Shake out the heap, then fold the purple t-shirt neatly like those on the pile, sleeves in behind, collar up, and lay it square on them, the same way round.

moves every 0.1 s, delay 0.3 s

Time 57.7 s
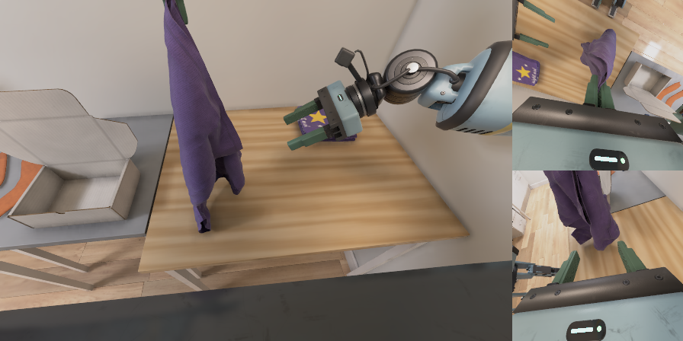C552 R517571333415553500499499600070e625538285 L475524333503599490404500473002e426495283 E495552

hold
hold
hold
hold
hold
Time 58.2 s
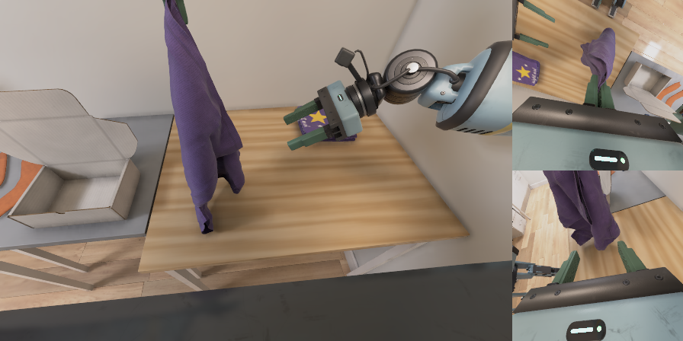C552 R517571333415553500499499600070e625538285 L475524333503599490404500473002e426495283 E495552

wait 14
R497500499500498501495
R494500499499497502490
R492501499499496503500
R491502499500496503495
R489502499500496503500
R487502499499496503495
R487501499499497503500
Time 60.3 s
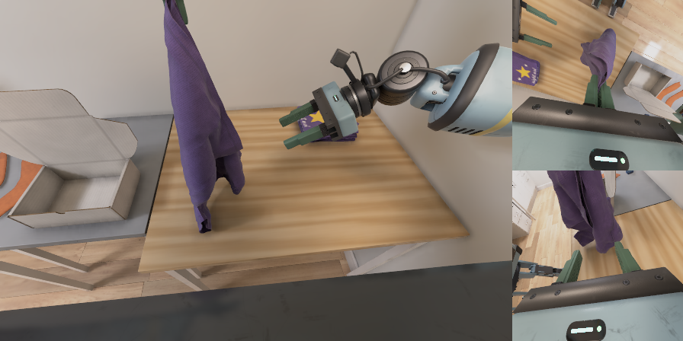C552 R515572333414550495494500600055e623540287 L475524333503599490404500473002e426495283 E495552

R487502498499496503495
R487502498500496503500
R486502498500496503495
R487502499500496503500
R488502499499496503495
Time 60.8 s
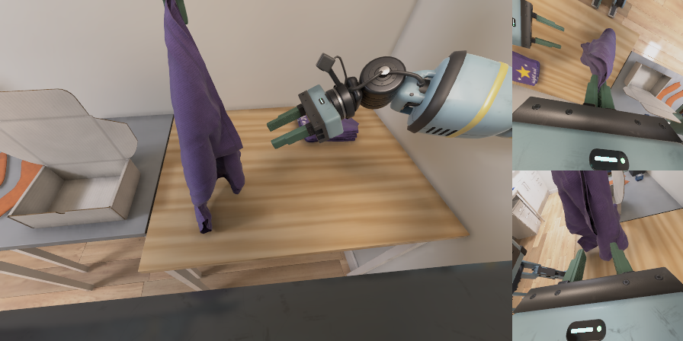C552 R508573332412545488487501599045e618543291 L475524333503599490404500473002e426495283 E495552

R489501499499497503500
R490502499500497503495e491503506
R492501499500496503500
R493500499500496502500
R496501499500498501500
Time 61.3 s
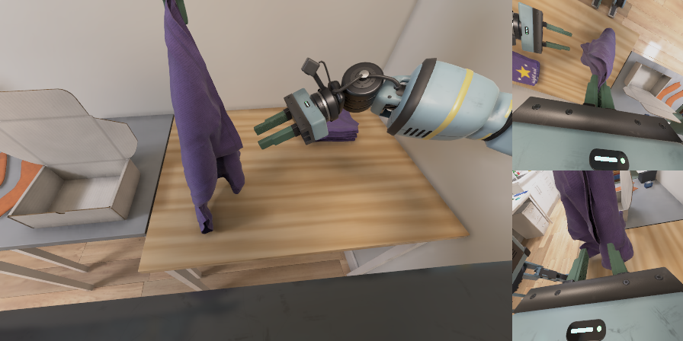C552 R501574331410540481480501598030e613547295 L475524333503599490404500473002e426495283 E495552

hold
hold
hold
R497501499
R493503498499500500497
R490505497
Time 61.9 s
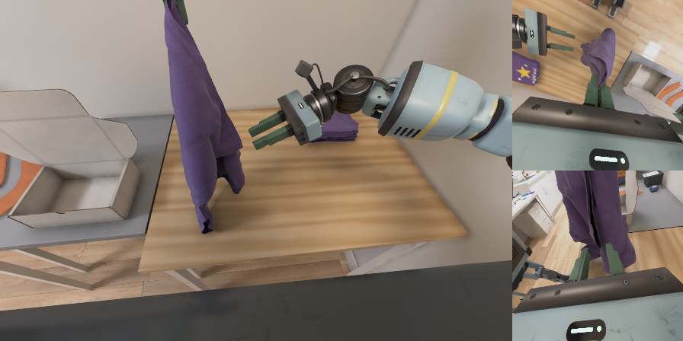C552 R499574331410538477476500597030e610549297 L475524333503599490404500473002e426495284 E495552

R489505498
R488506497
R488506496
R488506496500500501500
R488506497
